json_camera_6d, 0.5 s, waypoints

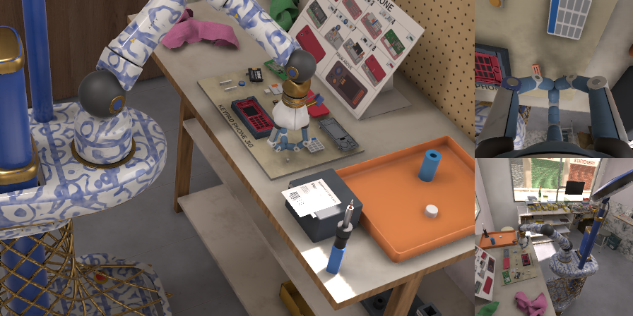R 119 -26 1976, -10 73 67, 15 68 -72, 2, tips 0 -9 133, 9 5 133, -8 4 133. Base. Camera 1351, 10 -73 -68
{"arm": {"position": [0.119, -0.026, 1.976], "rotation": [0.984, -0.028, 0.176, 0.148, 0.679, -0.719], "gripper": 0.002, "thumb": [0.000, -0.009, 0.133], "index": [0.009, 0.005, 0.133], "middle": [-0.008, 0.004, 0.133]}, "base": [0.000, 0.000, 0.000]}

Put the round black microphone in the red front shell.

{"arm": {"position": [0.082, -0.078, 2.026], "rotation": [0.984, 0.175, -0.039, -0.147, 0.662, -0.735], "gripper": 0.000, "thumb": [0.000, -0.006, 0.131], "index": [0.006, 0.003, 0.130], "middle": [-0.004, 0.002, 0.131]}, "base": [0.000, -0.001, -0.001]}
